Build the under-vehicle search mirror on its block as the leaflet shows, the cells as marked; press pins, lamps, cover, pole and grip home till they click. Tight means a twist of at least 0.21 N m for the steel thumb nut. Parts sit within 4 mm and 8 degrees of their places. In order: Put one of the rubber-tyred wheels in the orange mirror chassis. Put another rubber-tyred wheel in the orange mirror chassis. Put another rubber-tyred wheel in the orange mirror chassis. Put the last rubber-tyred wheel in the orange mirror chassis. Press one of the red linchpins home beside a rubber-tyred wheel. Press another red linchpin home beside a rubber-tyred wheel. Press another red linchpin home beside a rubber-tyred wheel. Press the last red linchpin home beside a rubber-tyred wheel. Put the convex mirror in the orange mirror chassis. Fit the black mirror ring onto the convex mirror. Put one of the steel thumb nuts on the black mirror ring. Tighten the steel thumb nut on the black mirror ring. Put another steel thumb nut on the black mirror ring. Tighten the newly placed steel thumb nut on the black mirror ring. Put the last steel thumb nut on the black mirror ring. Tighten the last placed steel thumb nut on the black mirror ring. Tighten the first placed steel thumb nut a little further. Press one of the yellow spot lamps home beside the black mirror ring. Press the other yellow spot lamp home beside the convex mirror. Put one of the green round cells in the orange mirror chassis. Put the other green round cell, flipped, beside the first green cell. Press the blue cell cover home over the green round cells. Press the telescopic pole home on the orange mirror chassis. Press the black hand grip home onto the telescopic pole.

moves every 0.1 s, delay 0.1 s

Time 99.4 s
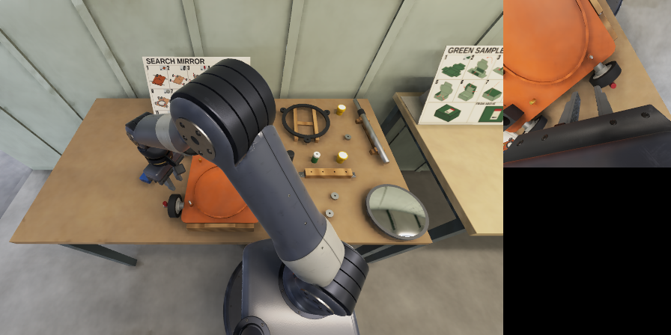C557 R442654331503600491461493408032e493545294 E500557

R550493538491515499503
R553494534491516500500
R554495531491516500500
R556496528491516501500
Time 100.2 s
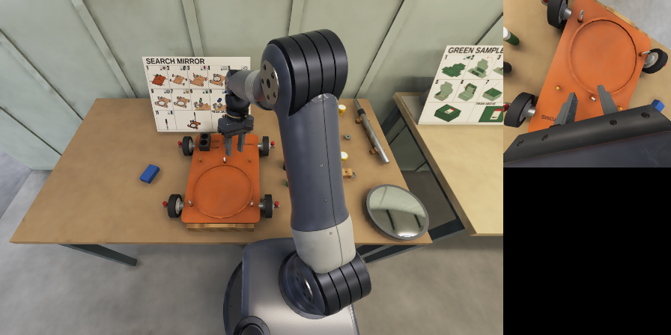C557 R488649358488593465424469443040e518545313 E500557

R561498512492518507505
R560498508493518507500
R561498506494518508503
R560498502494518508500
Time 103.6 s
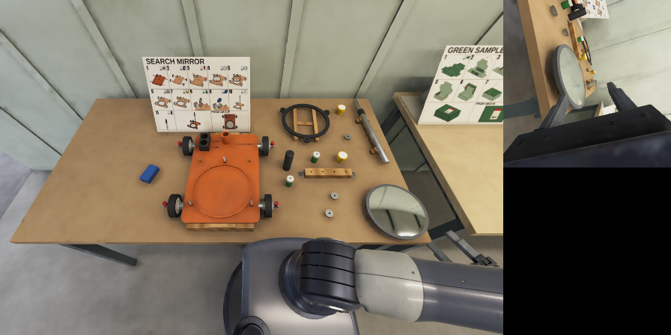C557 R636660289461513591495401512075e620578243 E500557

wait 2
R499501500
hold
R499502500
R497511503
R494521506
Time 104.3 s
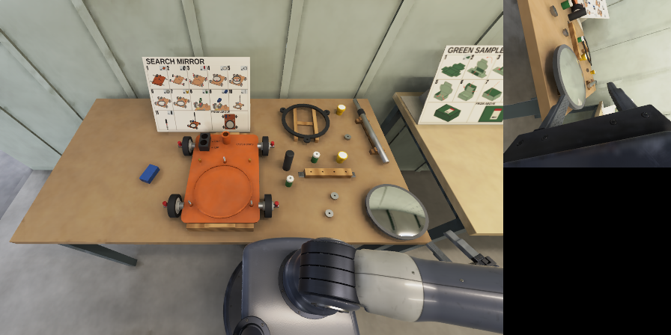C557 R635660289461513591495401513075e620578243 E500557

R492521509
R492515511
R493508514
R493503515
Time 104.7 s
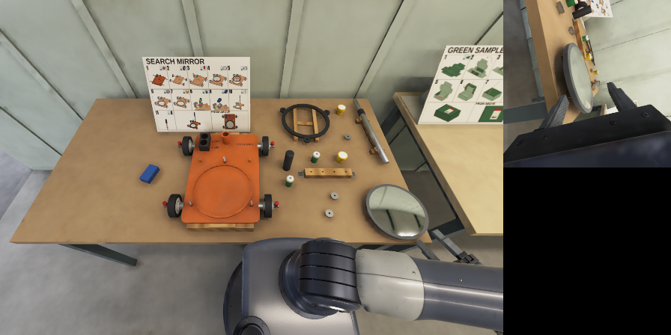C557 R633668293461513591495401512075e622583245 E500557

R494501514
R495500513499500499460
R496499508500500500460
R499499502500500500460
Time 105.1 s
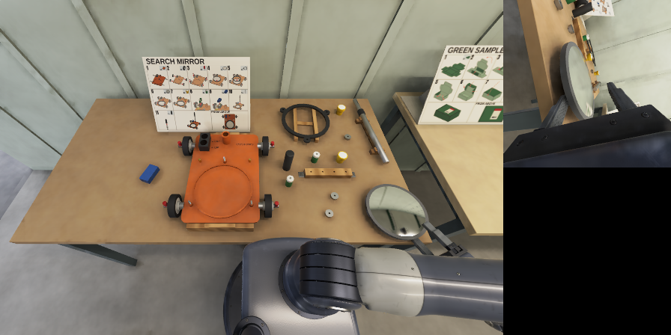C557 R630669299461514591495401513072e622582249 E500557

R500499500500500500460
R500499500500500500460
R499500500500500500460
R500500500500500500464
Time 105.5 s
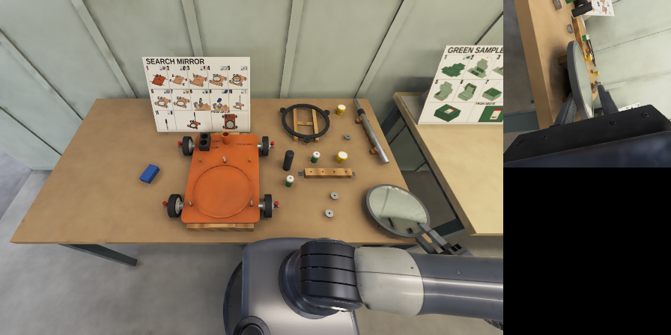C557 R630668299461514591495401513036e622581249 E500557

R500500500
hold
hold
R499485501
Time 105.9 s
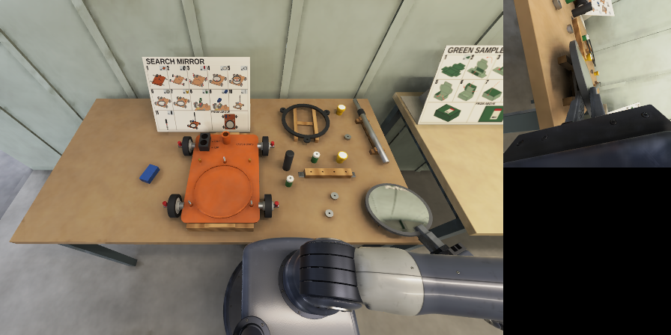C557 R630668299461514591495401513014e622581249 E500557

R496470502
R481464507501496500500
R464464513502492500500
R450469519502489500500
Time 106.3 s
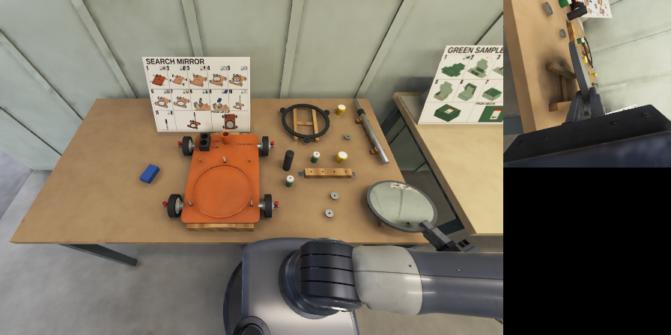C557 R626658301459515590494401514013e618572251 E500557

R441477521501487501500
R436483522501485501500
R434487521502485501500
R434489520502485501500
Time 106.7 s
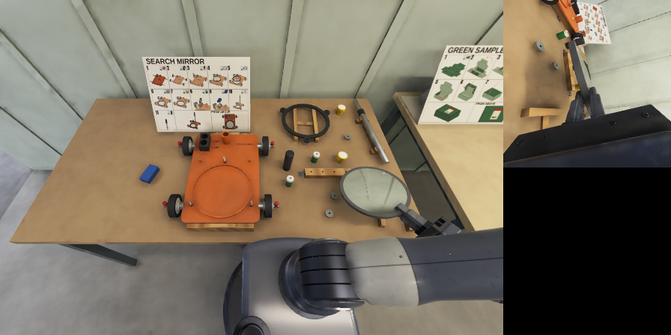C557 R602648309443515581491401513013e609558261 E500557

R434491519501484501500
R433492518501483502500
R432494518501483502500
R434495517501483501500
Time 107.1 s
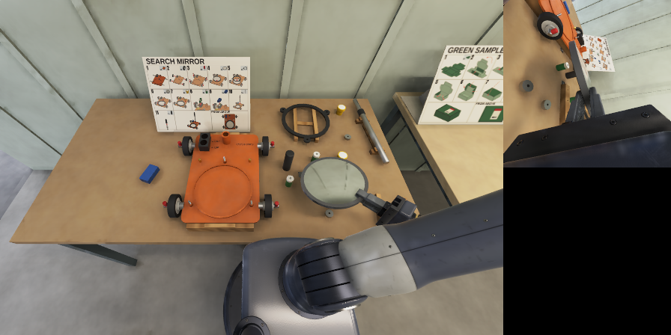C557 R573644317425515565489401510013e602552275 E500557

R433496516501483501500
R433498515501482502500
R434499514501481502500
R433501513501481502500
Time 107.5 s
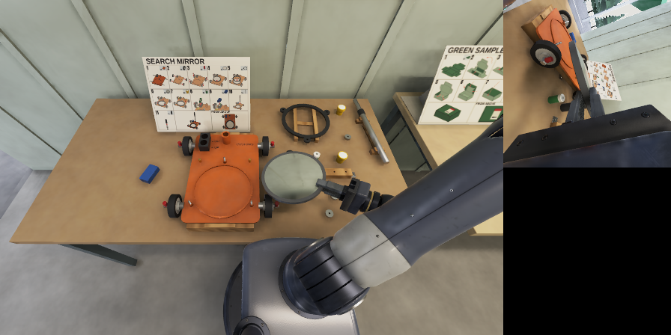C557 R545642324411514544487401507013e591549294 E500557

R433502512501480502500
R435504513501479502500
R437507513500479501500
R442511512500480501500
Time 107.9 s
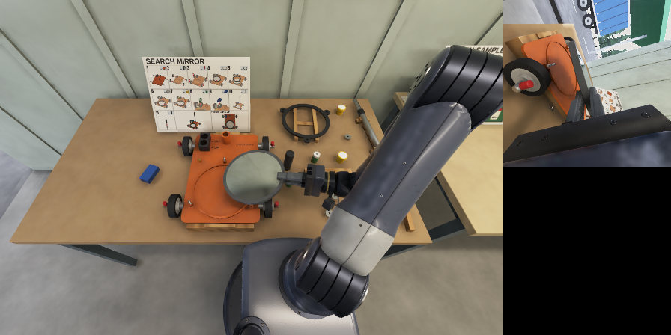C557 R516643329402514515486401502013e571551315 E500557

R448515510500482502500
R464518508500487502500
R480518505500492502500
R492512502
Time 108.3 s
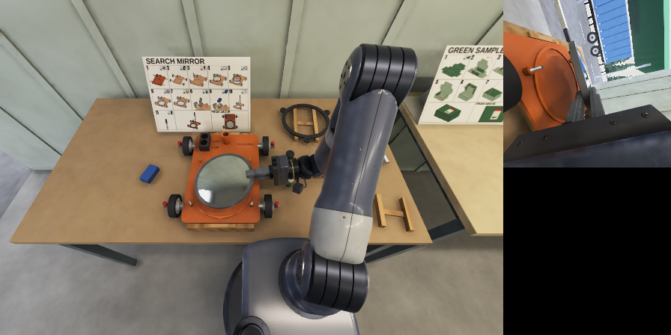C557 R495649333402514489486401499013e551557328 E500557

hold
R500500500500500501500
hold
R500500500500500502500
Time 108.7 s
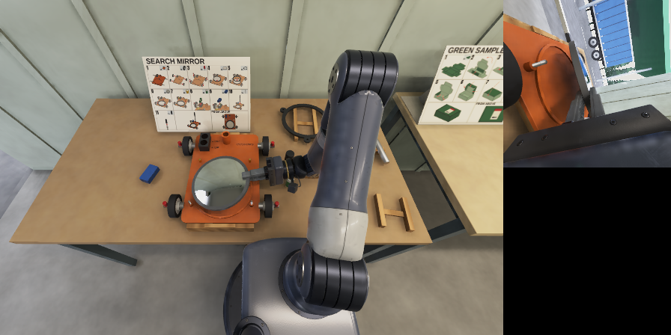C557 R493652333402514486486401498013e549560331 E500557

R501505499500499502500
R501511499499498501500
R501512499499497501500
R501511499
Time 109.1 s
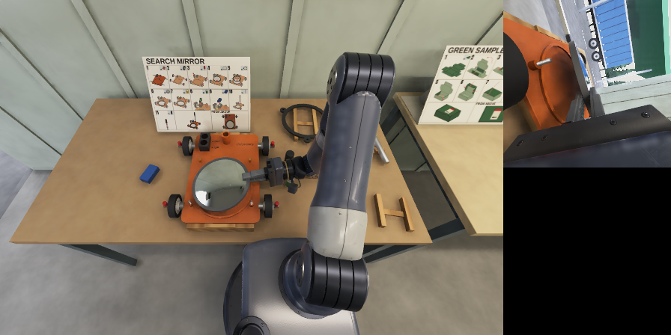C557 R493655333402513484487401499013e549563333 E500557

R500507499
R498504499
R498502499
hold
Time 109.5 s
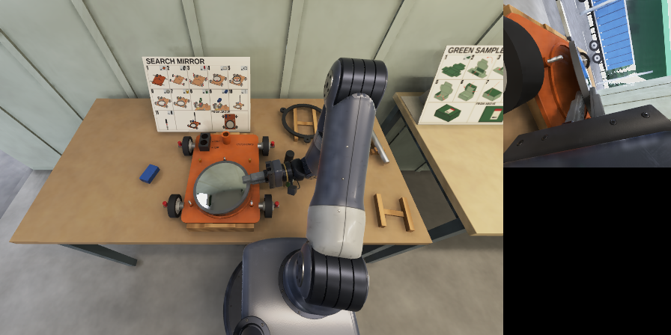C557 R492658333402513483487401499013e549566336 E500557

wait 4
R501499499
hold
hold
hold
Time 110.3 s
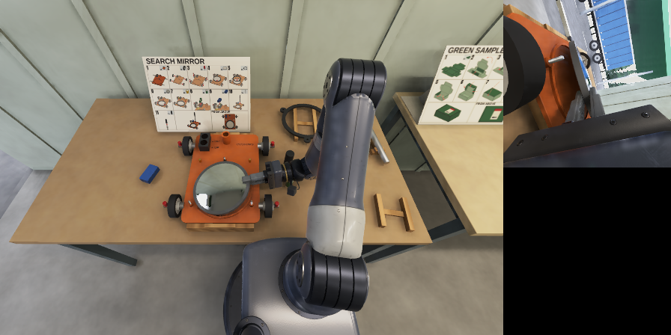C557 R493659333402513483487401499013e549567336 E500557

R500499500500499500537
hold
R500500499
hold
hold
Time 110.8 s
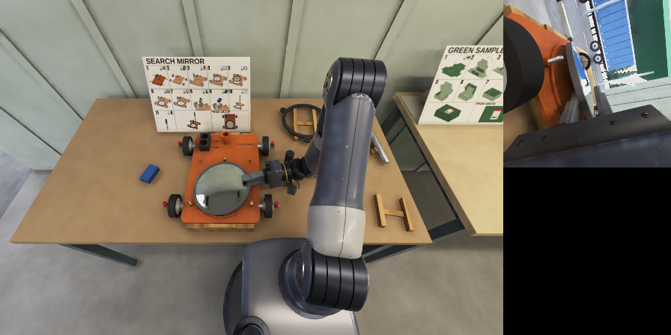C557 R492659333403514482486401499034e549566335 E500557

hold
hold
hold
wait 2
R499501500501501494500
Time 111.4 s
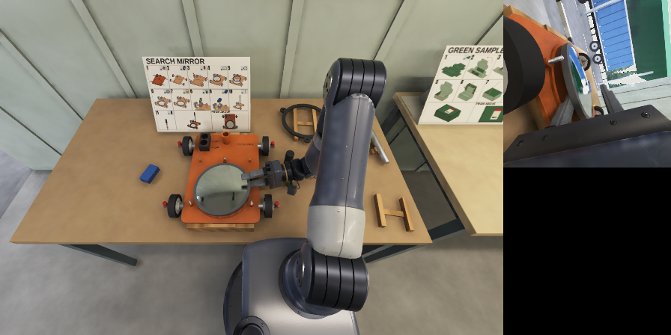C557 R492659333403513482487401499051e549566336 E500557

R497502500502503488500
R497501499502503486500
R497502499502502486500
R498503499502501486500
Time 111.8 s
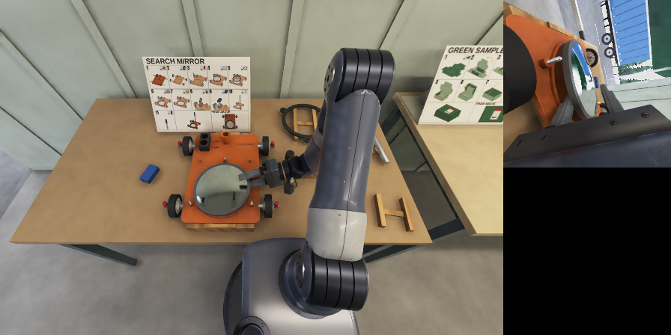C557 R492659333406530485470405497051e547559331 E500557

R498503499502500486500
R499503500502500486500
R500503500502500486500
R502503500502500485500
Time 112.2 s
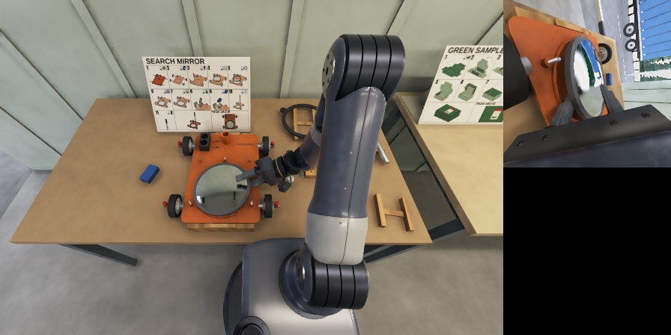C557 R491661333414550487451413494051e542550323 E500557

R503502500502500486500
R505502500502500486500
R507502500502500486500
R508501501502500487500
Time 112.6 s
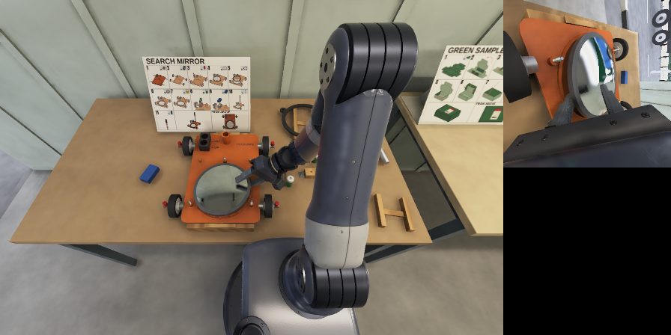C557 R493662333427567489433426491051e538543314 E500557

R507499501502500489500
R507496501501500493500
R507494500
hold
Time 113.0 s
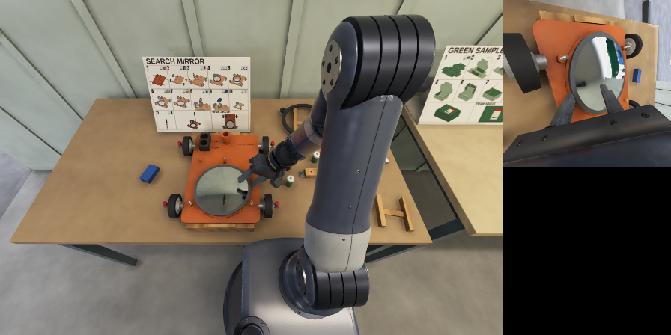C557 R496661333437577491424436490050e536538307 E500557

hold
R500500500
hold
R501498500
R506489500
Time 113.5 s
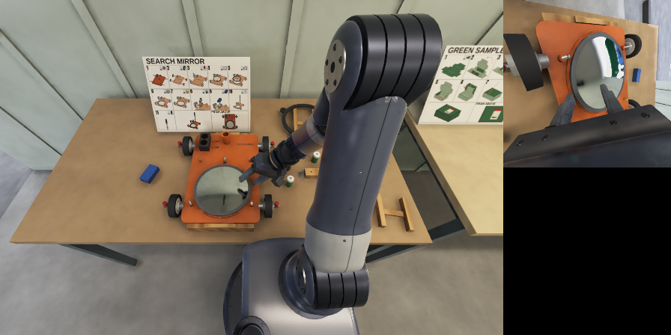C557 R497660333437577490424436490050e536537306 E500557

R511479502
R514474508501499499500
R516475516501498496497
R521485532502496492500
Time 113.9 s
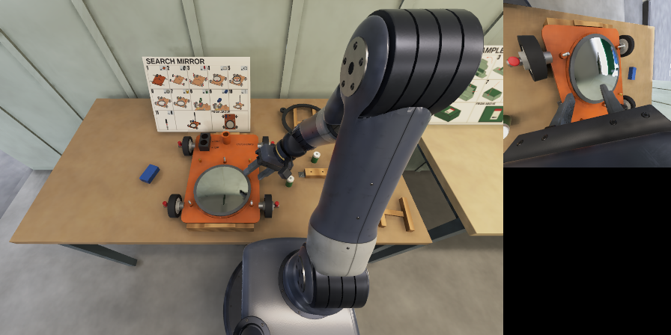C557 R501651336438578491423437489050e538534299 E500557

R525496547503494488500
R527505555504493486500
R528508557504493485495
R528511557504494485500
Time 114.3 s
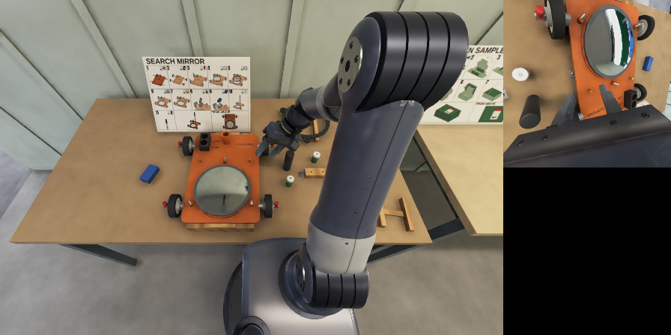C557 R512650357454588490415452478043e539536303 E500557

R528513556505494486500
R528515557505493486500
R528516557505493485496
R527518556505494485500
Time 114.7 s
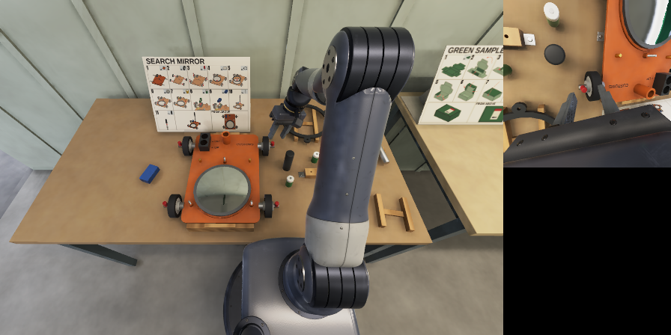C557 R524655382474596492410473467039e540545317 E500557

R527519555505494486500
R524520550504494488500
R521521542504495489500
R515521530503496492500
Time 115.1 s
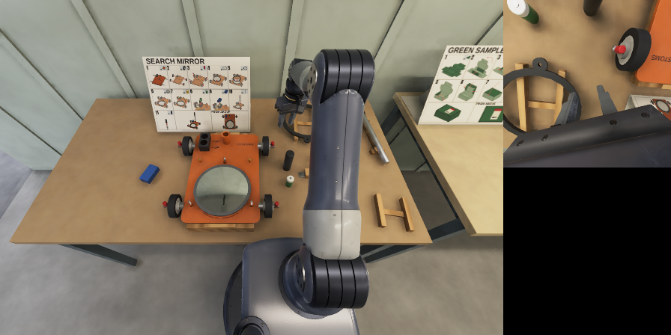C557 R535663404493600496410493458038e539560332 E500557

R508518519502498495497
R503511509
R501504502501499499500
hold
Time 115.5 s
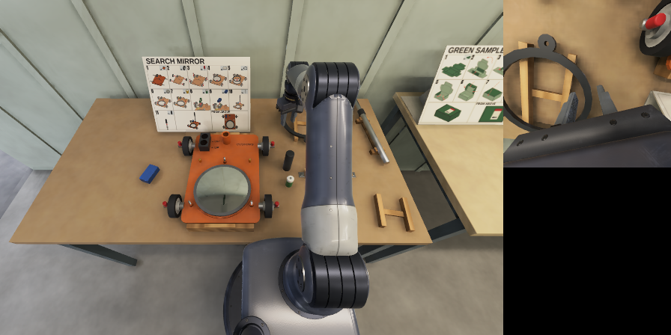C557 R539669412500600499410499456038e539569338 E500557

hold
hold
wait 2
R500509500
R501518501
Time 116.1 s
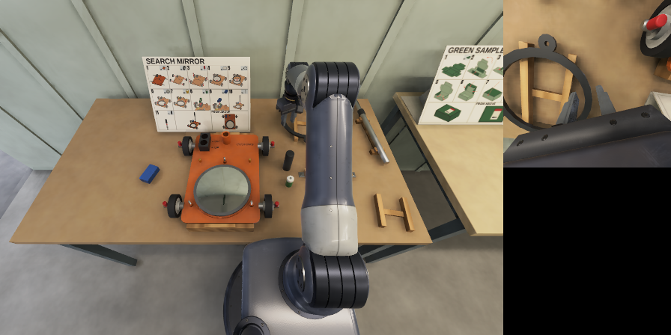C557 R539669412500600499411500455035e539569338 E500557

R501520501500501500500
R501515500
R500508499
hold
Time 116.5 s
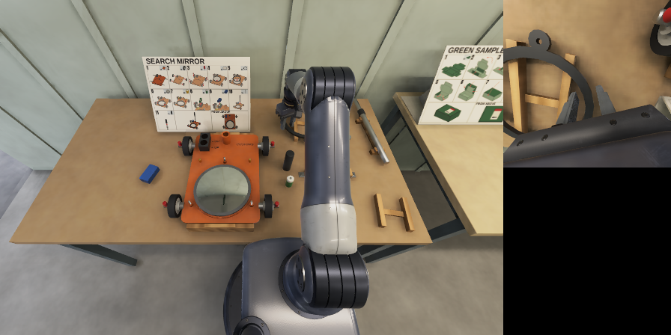C557 R539676412500600499410500456035e539573340 E500557

R500500500
R500500500501500500465
hold
R500500499500500500500
